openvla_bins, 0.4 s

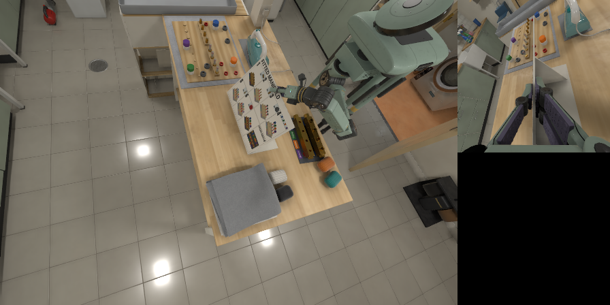R 220 -304 931, -63 -35 69, 73 1 68, 3. Base. Camera 939, 19 -36 -91

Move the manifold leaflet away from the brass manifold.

130 128 114 131 120 112 0 128 128 128
